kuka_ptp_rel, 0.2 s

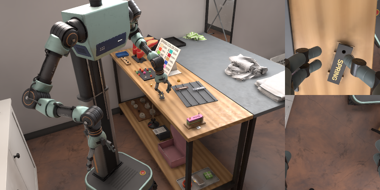R joints -15 39 112 38 -92 -77, 346 -385 146, 0 0 -100, 0 100 0, 126, tips 0 -75 146, 12 74 147, -12 74 147. L joints -49 36 119 16 -62 74, 192 379 65, 12 11 -99, -60 -78 -16, 33, tips 0 26 145, 12 -25 146, -12 -25 146. Torso joints 892. Base. Camera 1056 -907 976, -55 66 -51, 79 60 -7

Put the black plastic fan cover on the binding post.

L: PTP_REL {A1 -2.87, A2 4.71, A3 -1.76, A4 5.21, A5 3.53, A6 -6.23}
L: GRIP(33.0)
